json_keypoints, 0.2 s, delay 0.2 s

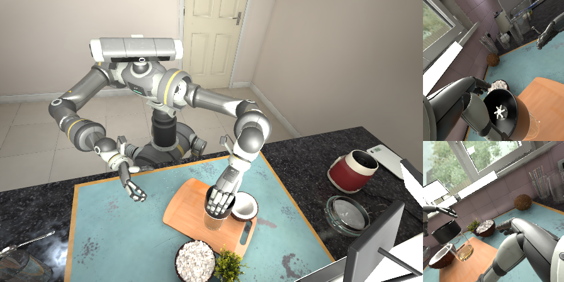R 592 329 134, -38 86 -34, 91 41 1, 81, tips 13 -18 100, 17 96 101, 3 97 101, -10 98 98, -24 95 80. L 555 573 201, 1 0 -100, -99 12 -1, 81, tips 14 19 99, 18 -98 100, 3 -98 101, -10 -97 98, -24 -94 81. Camera 897 622 754, -69 -22 -70, -42 90 14
{"right": {"points": [637.9, 225.9, 174.9, 546.3, 308.5, 133.4, 638.1, 349.6, 134.5], "thumb": [12.6, -18.5, 99.5], "index": [17.4, 96.3, 101.1], "middle": [3.4, 97.3, 101.1], "ring": [-10.2, 97.7, 98.1], "little": [-24.2, 95.2, 80.4]}, "left": {"points": [554.4, 572.8, 321.1, 505.2, 579.2, 200.8, 605.1, 567.1, 201.4], "thumb": [13.7, 18.8, 98.8], "index": [17.5, -97.7, 100.3], "middle": [3.1, -97.8, 100.7], "ring": [-10.3, -97.3, 98.0], "little": [-23.7, -94.0, 81.4]}}

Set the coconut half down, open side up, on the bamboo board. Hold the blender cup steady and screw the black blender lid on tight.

{"right": {"points": [637.9, 225.9, 175.0, 546.3, 308.4, 133.5, 638.1, 349.6, 134.6], "index": [18.0, 99.2, 99.2], "middle": [3.7, 97.9, 100.7], "ring": [-10.0, 98.2, 97.4], "little": [-24.2, 95.6, 80.7]}, "left": {"points": [537.0, 570.8, 370.4, 487.2, 572.0, 250.2, 587.8, 569.3, 250.6], "thumb": [13.0, 18.9, 98.8], "index": [17.6, -97.2, 99.3], "middle": [3.2, -97.9, 100.6], "ring": [-10.3, -97.9, 97.9], "little": [-23.9, -95.1, 80.9]}}
